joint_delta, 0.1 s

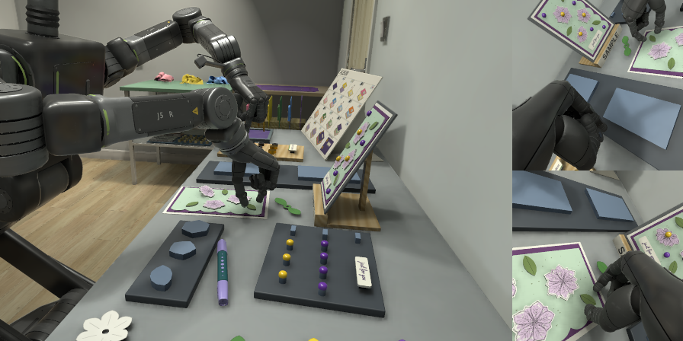R joints 94 46 -88 101 77 -53 15, 554 -122 26, 0 0 -100, 72 69 0, 10, tips 15 29 124, 15 65 125, 7 42 71, -10 39 64, -21 39 58. L joints 136 47 -124 116 88 -42 35, 503 138 113, 0 -1 -100, -82 57 0, 0, tips 21 -44 80, 18 -46 124, 7 -44 75, -10 -40 66, -22 -39 60. Torso joints 181. Base. Camera 644 -815 325, -11 94 -32, 99 13 3

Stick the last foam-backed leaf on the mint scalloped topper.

R508501503502513483497501t500499500i500500500m500500502r500500501l500500501 Lt500499500i500498501m500500500r500500500l500500500 B500500500
